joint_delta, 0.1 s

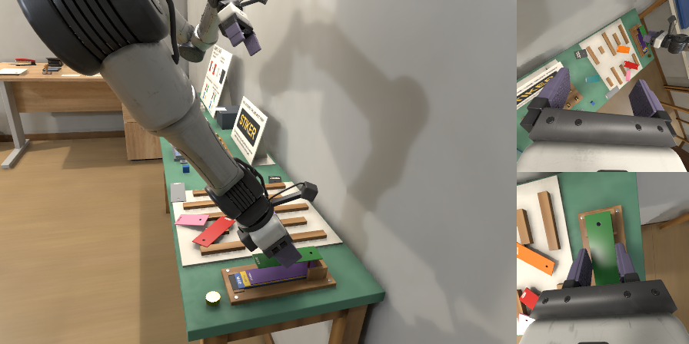R joints -6 77 -55 104 -19 -24 -80, 312 -488 57, 60 0 -80, 1 -100 0, 39. L joints 39 33 -50 141 51 -83 -136, 362 35 372, 29 -61 -74, -67 -68 30, 94. Torso joints 529. Base. Camera 84 -975 465, 29 86 -42, 95 -29 6

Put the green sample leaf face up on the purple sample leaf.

R500497500499500498500490
